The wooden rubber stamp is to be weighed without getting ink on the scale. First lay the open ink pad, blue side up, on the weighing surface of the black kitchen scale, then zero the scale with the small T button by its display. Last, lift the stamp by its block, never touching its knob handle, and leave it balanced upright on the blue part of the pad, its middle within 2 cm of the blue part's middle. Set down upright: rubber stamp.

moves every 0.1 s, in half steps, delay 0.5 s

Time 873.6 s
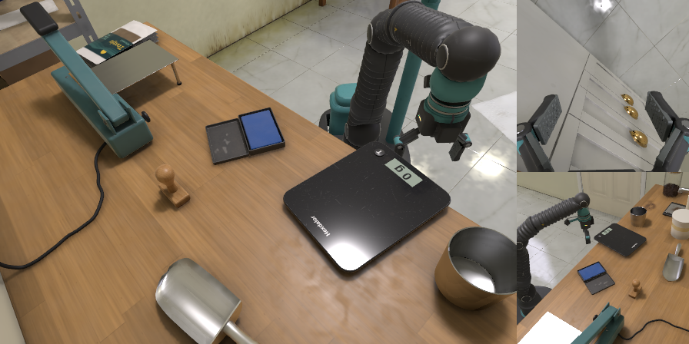C550 R572635362500600500600500494096e572615451

hold
R500496500
R500484500e500484500
R500468500e500466500
R500452500e500456500
R500444500e499456494
R500448500e501456496
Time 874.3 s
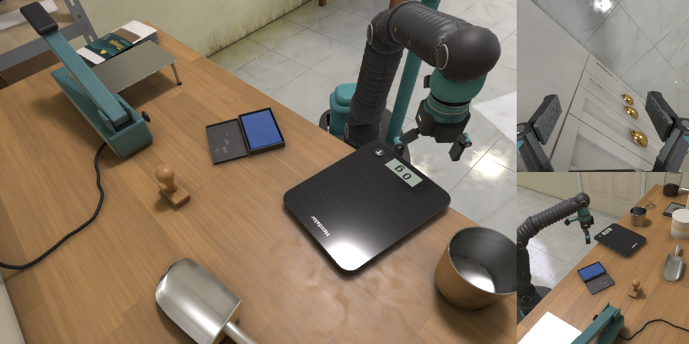C550 R572635362500600500600500494096e572615451

R500456500e500456500
R500460500e500456503
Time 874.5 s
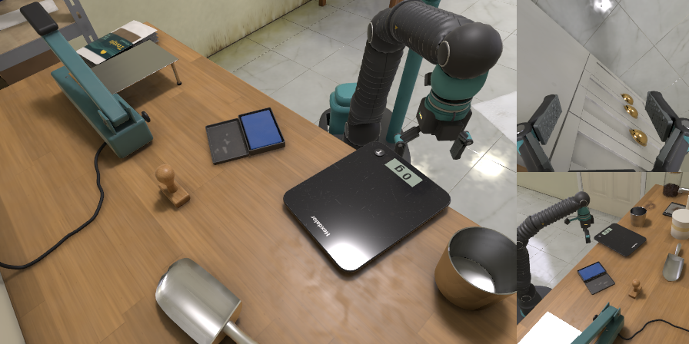C550 R572632362500600500600500494096e572612451

R500458500e499456502
R500456500e500456500
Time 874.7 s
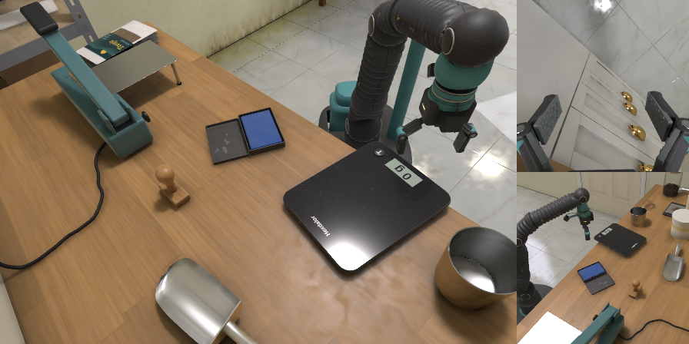C550 R572626362500600500600500494096e572607450

R500460500e500456503
R500474500e500460507
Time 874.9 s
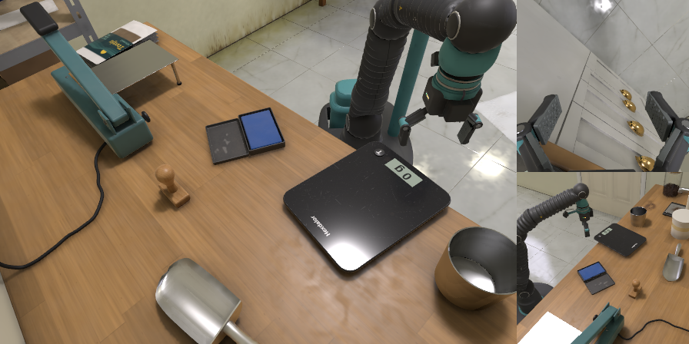C550 R572621362500600500600500494096e572603450

hold
hold
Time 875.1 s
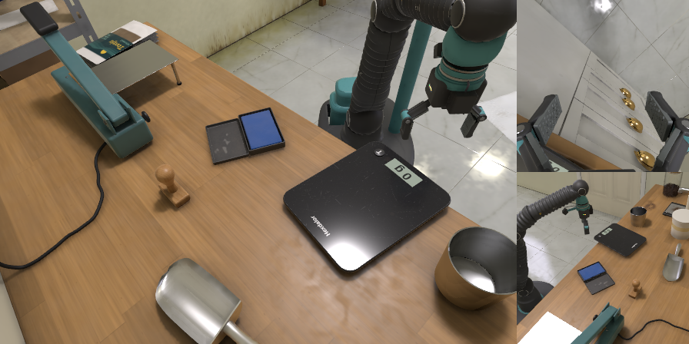C550 R572618362500600500600500494096e572601450

R500498500
hold
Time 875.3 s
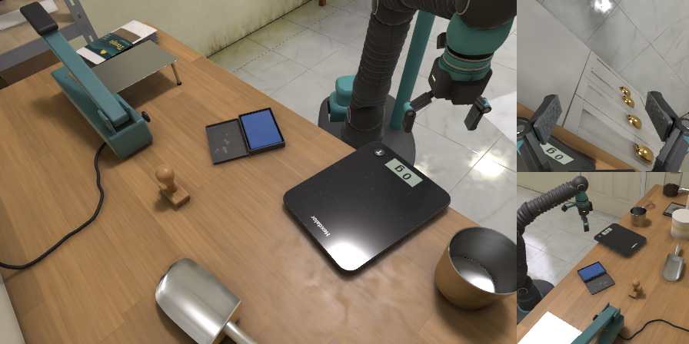C550 R572613362500600500600500494096e572596450

hold
R472488504497498500500
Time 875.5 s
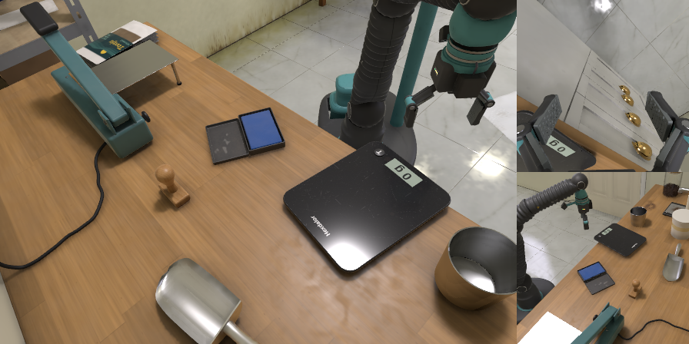C550 R572611362500600500600500494096e572591451

R441474509494494498500
R414462515490492497500
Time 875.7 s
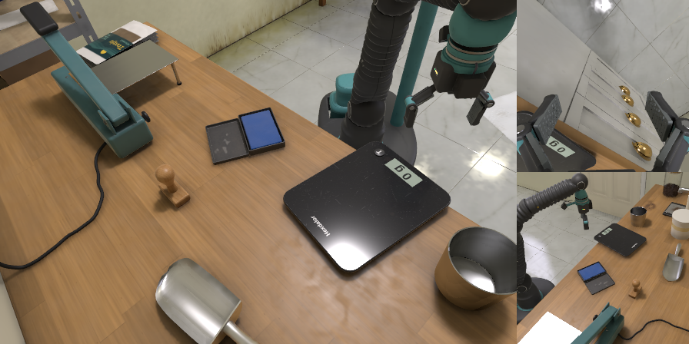C550 R572611362500600500600500494096e572591451

R398460516487490498500
R384466518486488499500
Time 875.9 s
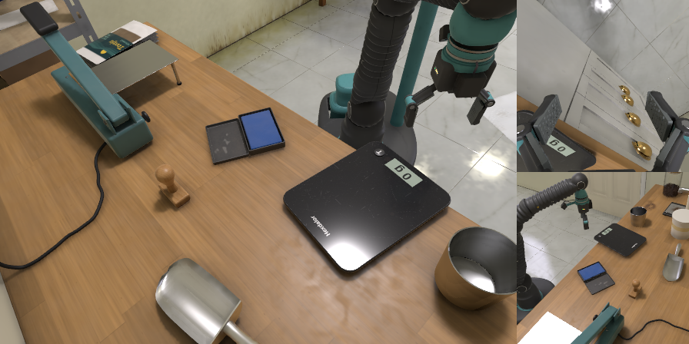C550 R572611362500600500600500494096e572591451

R380480518486486499500
R376490520484486498500
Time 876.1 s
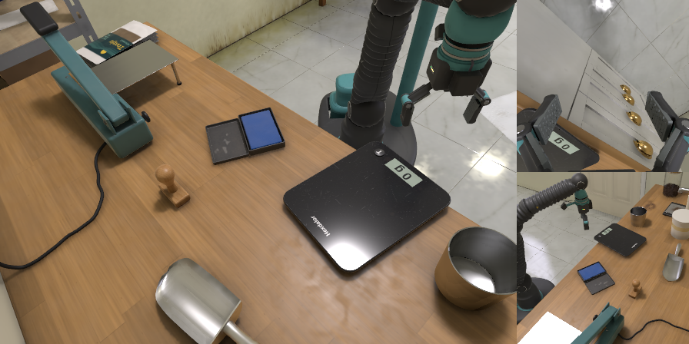C550 R568609363500600499600500495096e571591451

R374496518483486500500
R374500518483486500500
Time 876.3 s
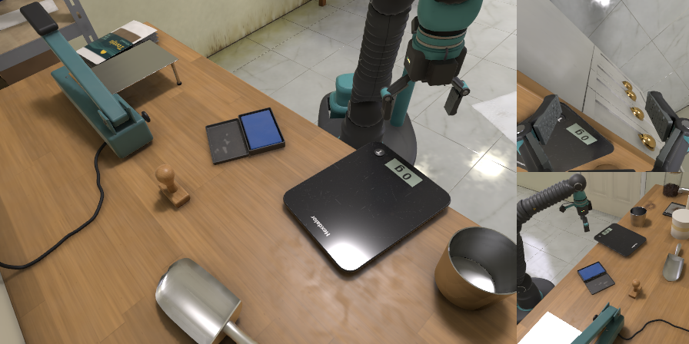C550 R556604365502600493600498500096e569591453

R377500518484486501500
R381500519486488502500
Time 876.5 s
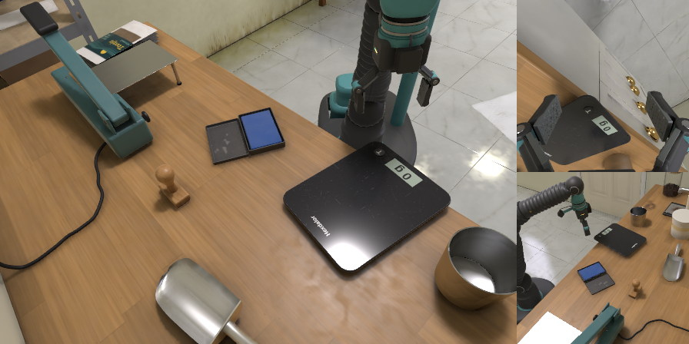C550 R546602366503599489600497504096e568590454

R391500516486490502500
R408502514489492502500
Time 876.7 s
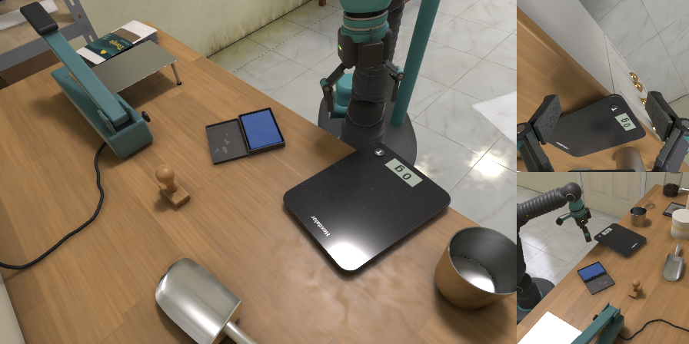C550 R530601369505598482599496510096e564591455

R422502511490494503500
R438500509493496502500
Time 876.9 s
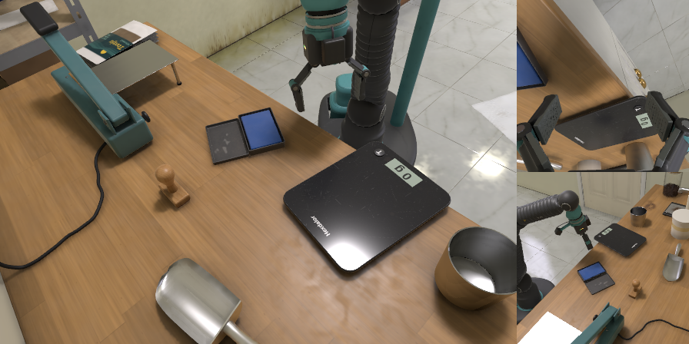C550 R517601371507597477599497516096e561591454

R452500507494496501500
R473500502
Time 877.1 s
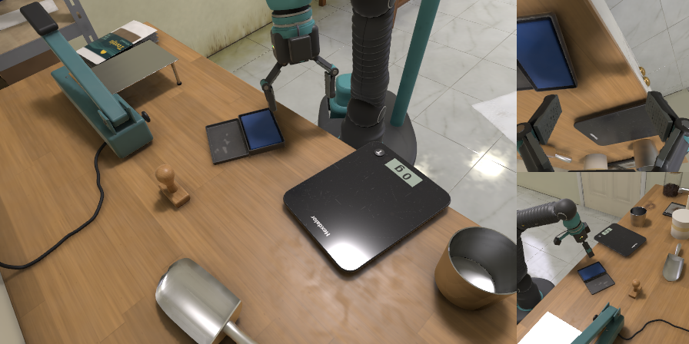C550 R506601373508596472598498520096e557592452

hold
hold
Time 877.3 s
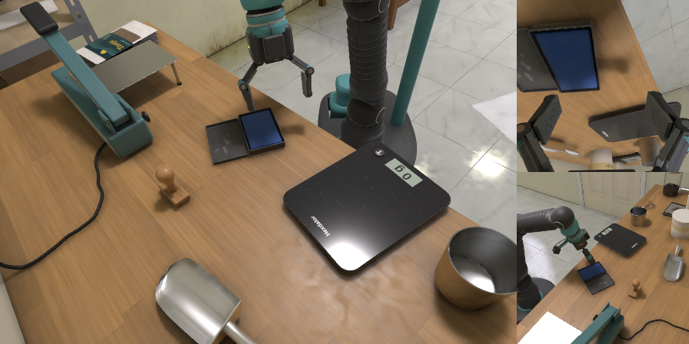C550 R497601374508595469597499522096e553593451

hold
R499522494
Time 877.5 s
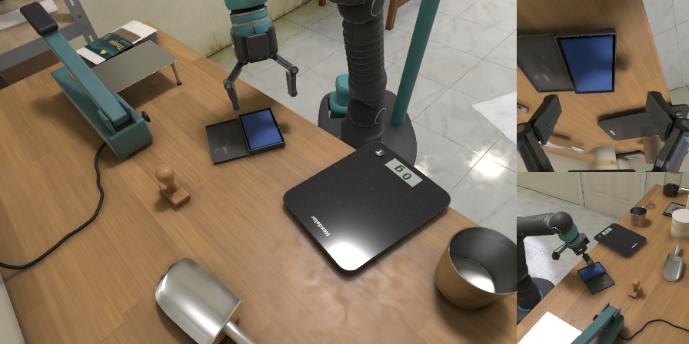C550 R492601375509594467597500524096e550593450

R499542492
R500550490
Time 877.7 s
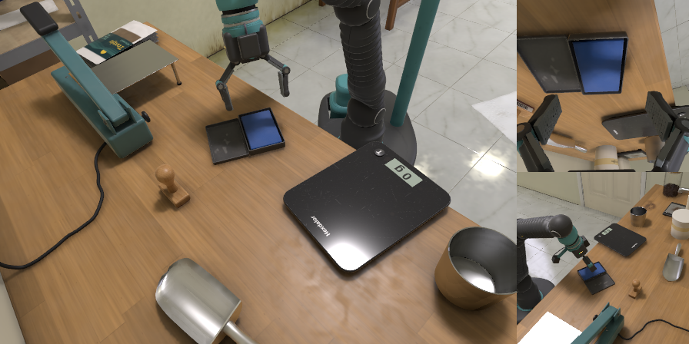C550 R491601375509594467597500524096e549594450

R500544490
R500536490
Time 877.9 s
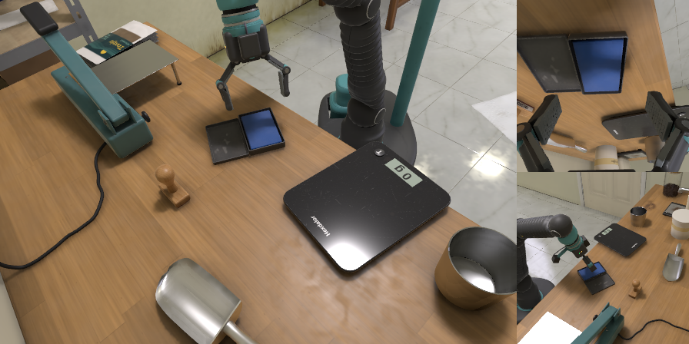C550 R491601375508594467597500524096e549594450

R500524493
R502512497
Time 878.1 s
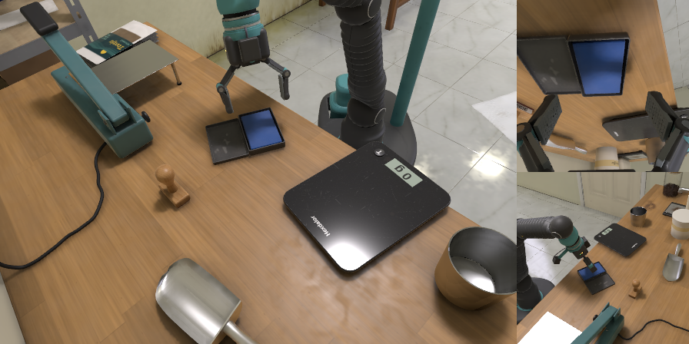C550 R490604374508594467597500524096e549593450

hold
hold
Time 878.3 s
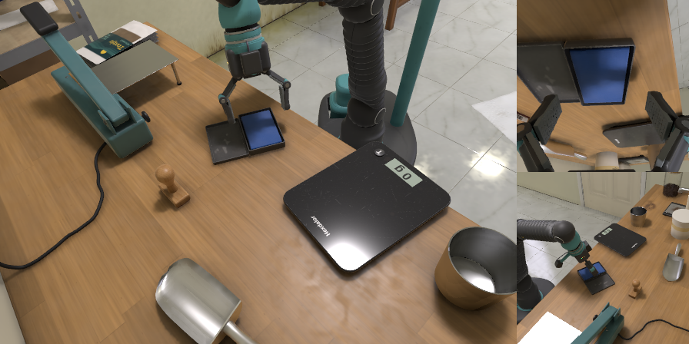C550 R490610373508594467597500524096e552593452

hold
R500500500500500500460
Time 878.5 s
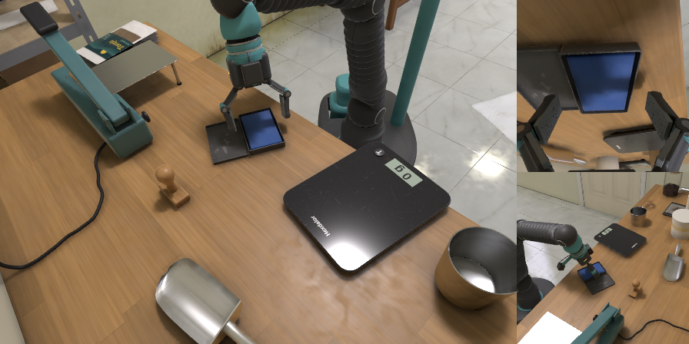C550 R490613372509594467597500524096e552593452

R500500500500500500460
R500500500500500500460
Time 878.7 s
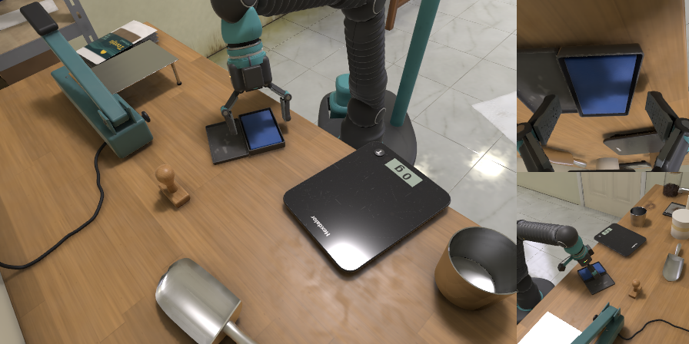C550 R491614372508594467597500524096e553592452

hold
R500500500500500500460
R500500500500500500460
R500500500500500500490
R500500500500500500490
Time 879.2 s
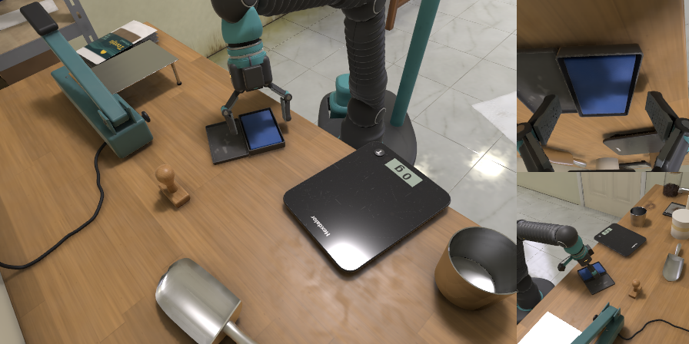C550 R491614372508594467597500524096e553592452

R500496500500500500490
R501476498
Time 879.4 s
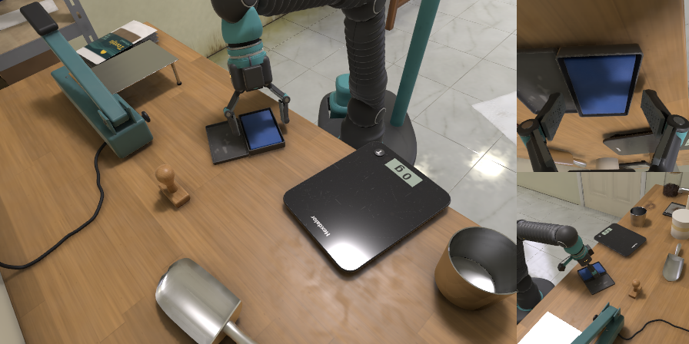C550 R491614372508594467597500524080e553592452

R508454493500498500500
R529448472500494500500
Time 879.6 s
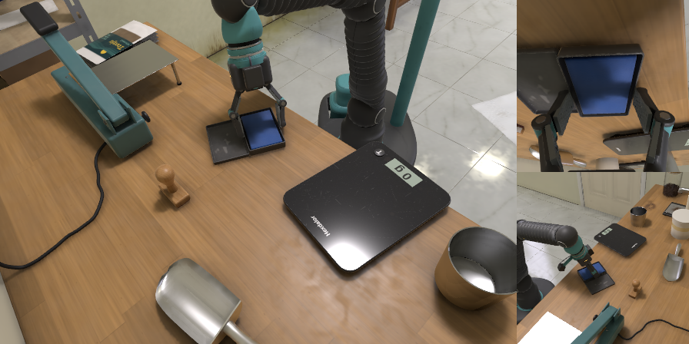C550 R491614372508594467597500524072e553592452

R551460448500490500500
R569478431500488500500
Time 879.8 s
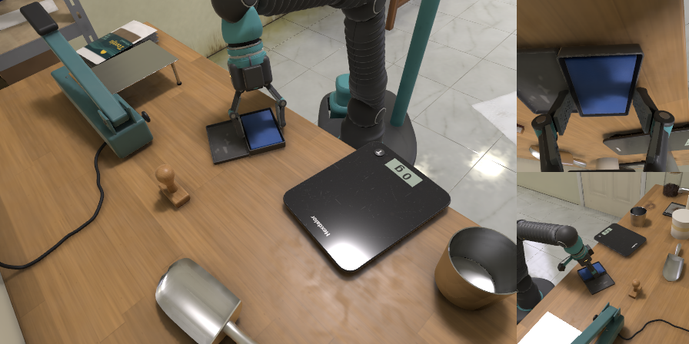C550 R491613372508594467597500524072e553592452

R575494426500486500500
R578500426500484500500
